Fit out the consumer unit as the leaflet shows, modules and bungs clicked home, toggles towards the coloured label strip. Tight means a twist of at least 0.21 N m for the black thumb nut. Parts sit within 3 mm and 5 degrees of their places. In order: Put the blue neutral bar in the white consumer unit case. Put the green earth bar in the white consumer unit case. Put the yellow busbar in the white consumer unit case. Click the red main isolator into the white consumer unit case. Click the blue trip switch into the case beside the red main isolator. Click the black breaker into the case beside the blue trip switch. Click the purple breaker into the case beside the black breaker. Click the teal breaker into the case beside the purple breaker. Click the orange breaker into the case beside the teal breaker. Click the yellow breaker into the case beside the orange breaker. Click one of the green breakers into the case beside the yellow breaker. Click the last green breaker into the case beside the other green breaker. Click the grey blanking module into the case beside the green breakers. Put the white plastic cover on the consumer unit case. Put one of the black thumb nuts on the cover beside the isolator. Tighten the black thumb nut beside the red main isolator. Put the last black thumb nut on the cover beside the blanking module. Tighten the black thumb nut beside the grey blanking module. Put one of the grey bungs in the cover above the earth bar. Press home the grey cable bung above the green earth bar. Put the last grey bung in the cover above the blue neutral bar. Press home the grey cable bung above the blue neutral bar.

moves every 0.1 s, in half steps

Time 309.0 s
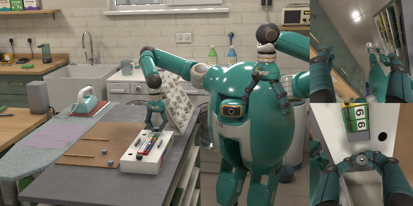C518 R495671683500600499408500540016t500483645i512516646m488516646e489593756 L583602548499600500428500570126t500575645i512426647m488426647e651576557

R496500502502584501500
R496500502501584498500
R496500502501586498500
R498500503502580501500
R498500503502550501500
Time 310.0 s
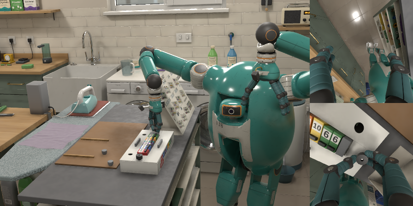C518 R494671683500600500463500593016t500483645i512516646m488516646e489593755 L583602548499600500428500570126t500575645i512426647m488426647e651576557

hold
hold
R499500502500496500500t500519491i500488495m500484494
R498500503500484500500t500508497i500495498m500493498
R498500503500446500500t500499500i500501500m500501500
R501500503500408500500t500498500i500502500m500502500
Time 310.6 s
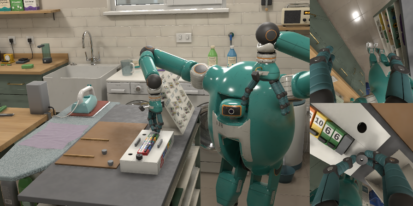C518 R494671683500600500447500585018t500481645i512516646m488516646e489593756 L583602548499600500428500570126t500575645i512426647m488426647e651576557

R501500503500388500500t500498500i500503500m500504500
R499500502499384502500t500497500i500504500m500504500
R499500502499384502500t500496499i500506500m500506500
R501500503500382500500t500496499
R502500501500382500500t500497500i500504501
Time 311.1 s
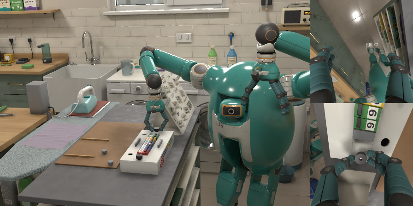C518 R494671684500600500400500495030t500475645i512522646m488523646e489593756 L583602548499600500428500570126t500575645i512426647m488426647e651576557

R500500500500384500500t500499500
R500500500500384500500
R499500502498384499500
R499500502497384501500
R499500502499384502500
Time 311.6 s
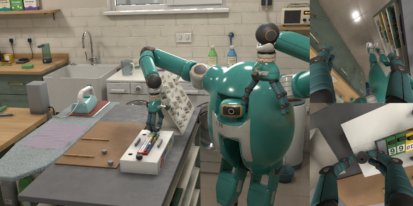C518 R494671684500600500448500415033t500474645i512524647m488524646e490593757 L583602548499600500428500570126t500575645i512426647m488426647e651576557

R498500499499384502500
R498500499500384500500
R498500499500384500500
R498500499500392500500
R500500500499432502500
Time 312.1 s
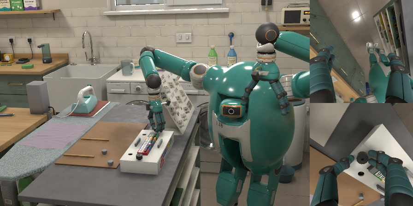C518 R494671684500600500550500413033t500474645i512524647m488524646e489594756 L583602548499600500428500570126t500575645i512426647m488426647e651576557

R500500500500474500500
hold
R500500500500500500500
Rt500503500i500495500m500496500
R502500501500502500500t500510500m500490500
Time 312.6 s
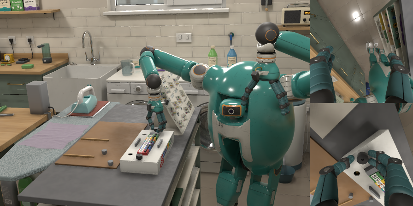C518 R494671684500600500567500426030t500476645i512522647m488523646e489594756 L583602548499600500428500570126t500575645i512426647m488426647e651576557

R503500499500506500500i500495499
R503500499500512500500t500504500i500494500m500495500
R500500500500520500500t500499500i500495500m500501500
R502500501500544500500
R502500501500570500500t500509497i500496498m500492497
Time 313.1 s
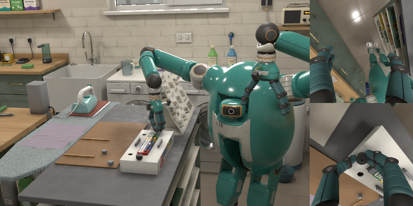C518 R495671684500600500545500411021t500480646i512517647m488519647e489594756 L583602548499600500428500570126t500575645i512426647m488426647e651576557

R500500500500582500500t500517494i500491496m500486496
R498500499500582500500i500492496m500487496
R498500499500582500500t500517493i500490496m500485495
R497500498500584500500t500518492i500489496m500483494
R496498500501586498500t500520491i500488495m500481493
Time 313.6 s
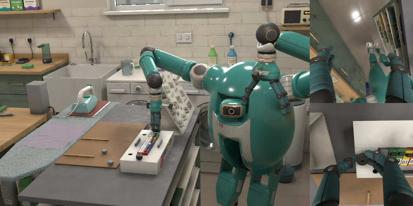C518 R495671684500600500471500404017t500483645i512515646m488519647e489594756 L584602548499600500428500570126t500575645i512426647m488426647e651576557

R496498500501584498500t500522490i500487495m500479492
R495500501502584501500
R495498501502582501500t500521490
R495498504502564501500i500490495
R494500506500542500500
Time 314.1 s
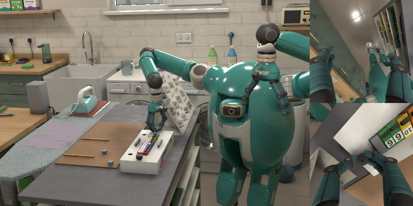C518 R495671683500600500418500442016t500483645i512513645m488519647e489594756 L583602548499600500428500570126t500575645i512426647m488426647e651576557

R500500500500484500500t500520491i500492496
R500500500
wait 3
Rt500511496i500495498m500488496
Rt500501500i500499500m500499500
Rt500499500i500501500m500501500
R500498500t500497500i500503500m500502500
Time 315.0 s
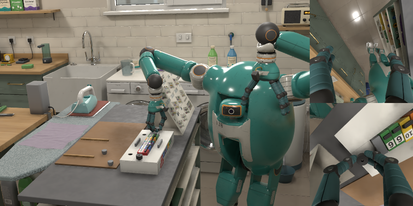C518 R495671683500600500425500434019t500482645i512515646m488521648e489595756 L583602548499600500428500570126t500575645i512426647m488426647e651576557

R500490500t500497500i500504500m500503500
R500476500t500494500i500507500m500505499
R500456500i500507501m500504499
R500442500t500496500m500502499
R500440500t500498500
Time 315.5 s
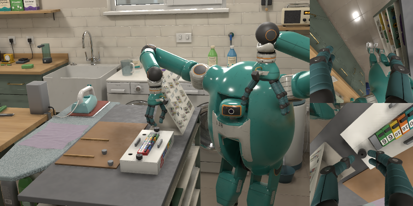C518 R496660683500600500425500434032t500475645i512523646m488525647e491592757 L583602548499600500428500570126t500575645i512426647m488426647e651576557

R499448502i500502500m500499500
R499464502t500499500
R500478500i500501500
R500490500
hold
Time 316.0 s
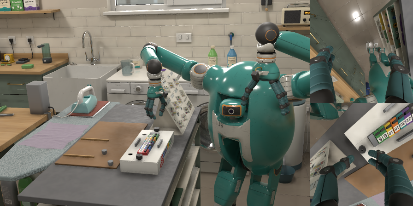C518 R495653683500600500425500434033t500474645i512524646m488525647e492590758 L583602548499600500428500570126t500575645i512426647m488426647e651576557

R500500500
hold
B501501500
B506505500
B515512499
B524520499
B532526498
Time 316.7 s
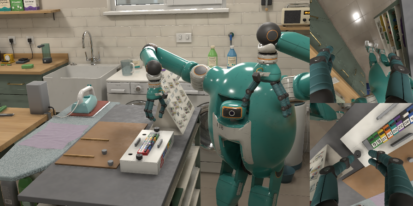C518 R495653675500600499424500434033t500474645i512524646m488525647e492590751 L582602539499600499429500570126t500575645i512426647m488426647e650576550

B536530498
B535529498
B530525498
B523519499
B513511499
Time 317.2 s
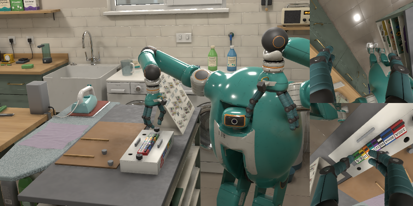C518 R493653653500600500424500435033t500474645i512524646m488525647e490590730 L580603517499600500429500570126t500575645i512426647m488426647e647576527

hold
hold
hold
hold
hold
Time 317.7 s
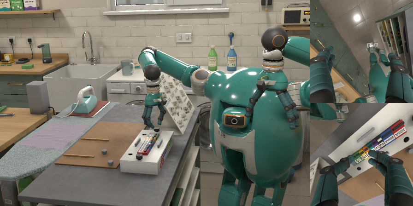C518 R493653654500600500424500435033t500474645i512524646m488525647e490590729 L580602518499600500429500570126t500575645i512426647m488426647e647576526

hold
hold
hold
L500500500 B503502500
B513508501
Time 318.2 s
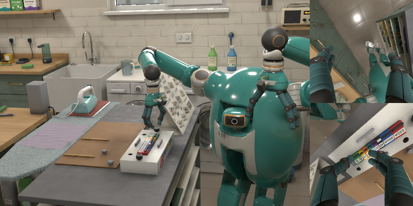C518 R493653653500600499424500435033t500474645i512524646m488525647e490590728 L579602518499600499429500570126t500575645i512426647m488426647e647576526

B525516503
B532520504
B528518503
B516510502
hold
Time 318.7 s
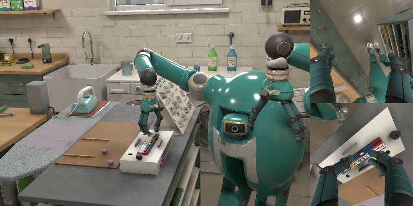C518 R489653636500600501425501434033t500474645i512524646m488525647e486590712 L577603500500600501428499570126t500575645i512426647m488426647e645576511

hold
hold
hold
hold
hold
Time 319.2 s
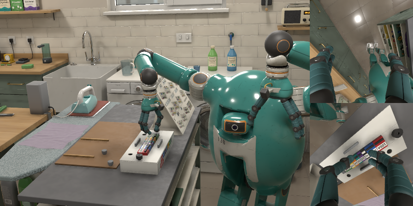C518 R490653637500600500425500434033t500474645i512524646m488525647e486590713 L577603502500600500428500570126t500575645i512426647m488426647e645576512

hold
hold
hold
R485506493t500498500i500502500m500502500
R469510490500502500500t500495500i500505500m500505500 L500500500
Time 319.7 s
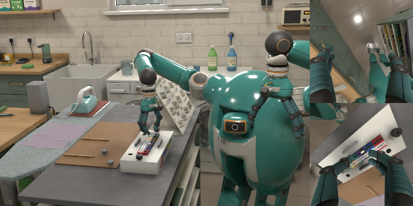C518 R488654637500600500424500434035t500473645i512525646m488525647e486590712 L578602503499600500428500570126t500575645i512426647m488426647e645576512

R439520484500508500500
R413530477500512500500
R394538470500514500500
R387538466499516502500
R387538466499516502500
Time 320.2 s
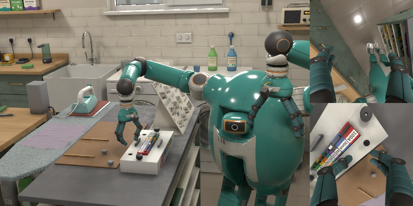C518 R462663630501600500417501444043t500469645i512529646m488529647e478598705 L578602503499600500428500570126t500575645i512426647m488426647e645576512

R391538468499514502500
R405536472501512503500
R424532479501508503500
R454526486499504502500
R481522493499502502500
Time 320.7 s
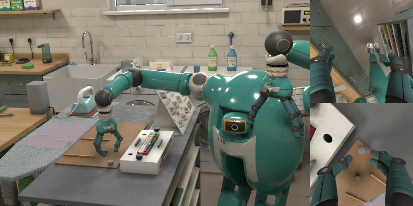C518 R443671625501600500413501451043t500469645i512529646m488530647e472608694 L577602503499600500428500570126t500575645i512426647m488426647e645576512

R495514497
hold
hold
hold
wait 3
R503514502t500505500i500496500m500495500
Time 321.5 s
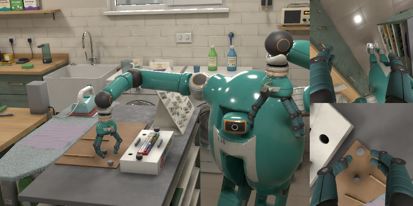C518 R443673625500600500413500451043t500469645i512529646m488530647e471609693 L578602503499600500428500570126t500575645i512426647m488426647e645576512

R506528501
R506534501t500505500i500496500m500495500e500504500
R503532499t500505500i500496500m500495500
R501526498t500505500i500496500m500495500
R503522499t500505500i500496500m500495500
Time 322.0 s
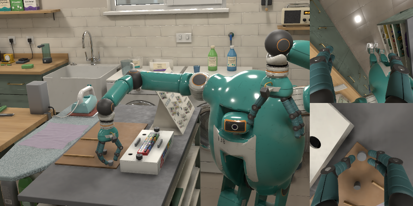C518 R444681625500600500413500451028t500478645i512523646m488522647e471611693 L578602503499600500428500570126t500575645i512426647m488426647e645576512

Rt500505500i500496500m500495500
R500504500t500505500i500496500m500495500
Rt500505500i500496500m500495500
Rt500505500i500496500m500495500
Rt500499500i500496501m500500499
Ri500496500m500500499
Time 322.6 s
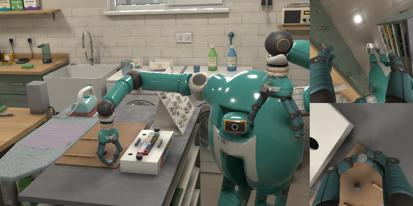C518 R444682625500600500413500451018t500482646i512518647m488518647e471611693 L578602503499600500428500570126t500575645i512426647m488426647e645576512

Rt500505498i500498499m500495498
R500498500t500513496i500495498m500491498
R502486501t500516494i500493497m500489497
R502470504t500514495
R512450519500496500500t500512495i500492497m500488496
